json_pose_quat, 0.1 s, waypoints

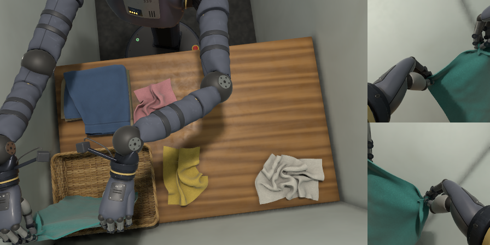R 845 -129 476, 66 22 -72, 68 24 69, 0, tips 20 49 121, 24 61 127, 6 55 127, -12 48 121, -28 51 109. L 793 61 477, 70 -8 -71, -72 -6 -70, 0, tips 16 -40 125, 22 -54 127, 4 -47 126, -13 -47 121, -28 -49 109. Base. Camera 579 216 1169, -9 -1 -100, -15 99 0
{"right": {"position": [0.845, -0.129, 0.476], "rotation": [0.218, 0.538, 0.756, 0.303], "gripper": 0.000, "thumb": [0.020, 0.049, 0.121], "index": [0.024, 0.061, 0.127], "middle": [0.006, 0.055, 0.127], "ring": [-0.012, 0.048, 0.121], "little": [-0.028, 0.051, 0.109]}, "left": {"position": [0.793, 0.061, 0.477], "rotation": [0.232, -0.663, 0.645, -0.302], "gripper": 0.000, "thumb": [0.016, -0.040, 0.125], "index": [0.022, -0.054, 0.127], "middle": [0.004, -0.047, 0.126], "ring": [-0.013, -0.047, 0.121], "little": [-0.028, -0.049, 0.109]}, "base": [0.000, 0.000, 0.000]}

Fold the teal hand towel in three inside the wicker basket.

{"right": {"position": [0.845, -0.130, 0.476], "rotation": [0.219, 0.539, 0.755, 0.302], "thumb": [0.021, 0.080, 0.100], "index": [0.019, 0.031, 0.112], "middle": [0.005, 0.041, 0.119], "ring": [-0.012, 0.049, 0.121]}, "left": {"position": [0.793, 0.063, 0.477], "rotation": [0.222, -0.664, 0.648, -0.299], "thumb": [0.022, -0.087, 0.096], "index": [0.018, -0.025, 0.111], "middle": [0.006, -0.034, 0.117]}}
